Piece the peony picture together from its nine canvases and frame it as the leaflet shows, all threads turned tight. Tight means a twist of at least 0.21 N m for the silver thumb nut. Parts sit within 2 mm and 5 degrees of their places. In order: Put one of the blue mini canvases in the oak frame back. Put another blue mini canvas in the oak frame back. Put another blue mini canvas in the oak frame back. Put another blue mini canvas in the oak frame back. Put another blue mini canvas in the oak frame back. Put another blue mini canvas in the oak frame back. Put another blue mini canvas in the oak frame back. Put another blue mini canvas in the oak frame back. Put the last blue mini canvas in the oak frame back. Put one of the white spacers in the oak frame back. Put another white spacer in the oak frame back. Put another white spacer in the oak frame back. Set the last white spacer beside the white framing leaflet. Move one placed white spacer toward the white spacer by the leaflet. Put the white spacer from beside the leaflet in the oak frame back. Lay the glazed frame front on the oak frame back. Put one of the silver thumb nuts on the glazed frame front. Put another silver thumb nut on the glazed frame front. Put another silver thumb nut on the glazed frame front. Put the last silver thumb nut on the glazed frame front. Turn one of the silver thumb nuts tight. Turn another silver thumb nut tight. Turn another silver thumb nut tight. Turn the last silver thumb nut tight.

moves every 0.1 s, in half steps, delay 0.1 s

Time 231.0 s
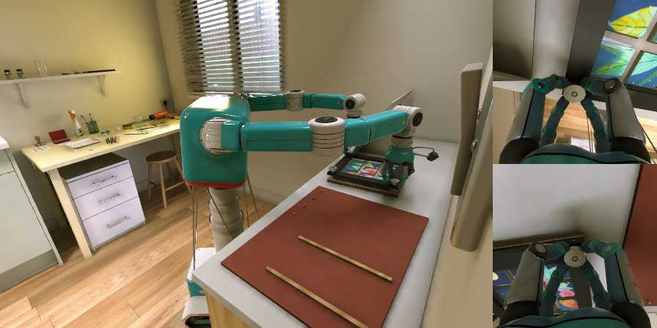C523 R617605437500600500400500495026t500481623i520500623m500520624r480500623e549553413 L607605514500600500543500410026t500520623i520500624m500480624r480500623e555553564

Rt500507498i491500497m500490497r509500497 L498496500500496500500t500497499i495500498m500505498r504500499
Rt500511496i485500494m500484493r515500494 Lt500492497i488500495m500512495r510500496
Rt500511495i485500493m500484492r515500493 Lt500492496i487500494m500513494r510500495
Rm500484492r515500493 Lr510500495
Lm500511495
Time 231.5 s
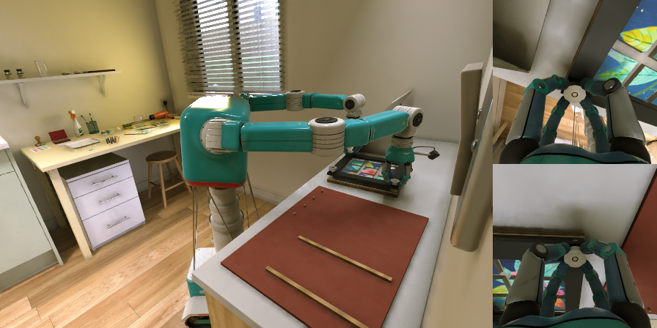C523 R617605438500600500401500484023t500482623i519500622m500519623r482500623e549554413 L607605514500600500552500415024t500519623i519500623m500481623r482500623e555553564

R498498499t500511495i485500493m500484492r515500493
Rm500483492
Rr516500492
Ri485500493
Ri484500493
hold
R498498499500522500500 L498496500500522500500
R498498499500564500500 L500496500500564500500
R498498499500592500500 L500496500500592500500
R498498499500600500500 L500496500502600500500
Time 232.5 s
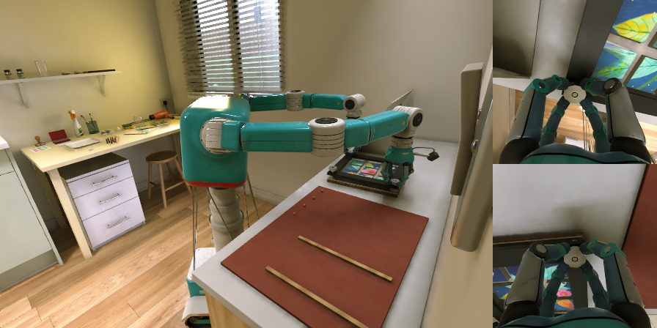C523 R617605437500600500400500507023t500482623i518500622m500518623r482500623e549554413 L607605514500600500532500405024t500519623i519500623m500482623r482500622e555553564

R500498498500598500500e500496502 L500496498502598500500
R500498498500590500500 L500496498500590500500t500492497m500512495r511500495
R498498499500584500500 L498496500500584500500t500491496i487500494m500514494r513500494
R498498499500582500500 L498496499500582500500t500492497i489500495m500512495r511500495
R500498498500564500500 L498496499500564500500t500493497m500511495r510500495
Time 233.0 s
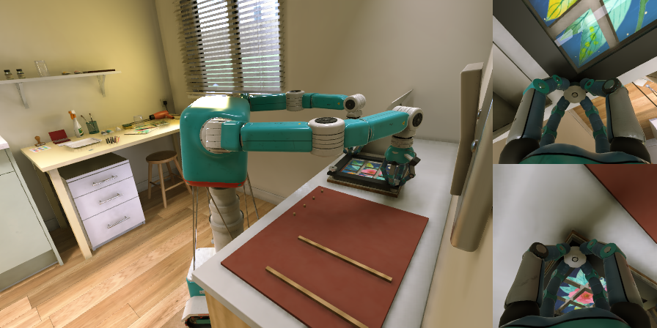C523 R617606437500600499442501581023t500482623i518500623m500519623r482500623e549554413 L607605514500600500447500415023t500518623i519500623m500482623r482500622e554553563

R500498498500532500500 L498496499500532500500
hold
Lm500512495r511500495
Lt500491496i487500494m500514494r512500494
Lt500490495i485500493m500515493r514500493
Lm500516492r515500493
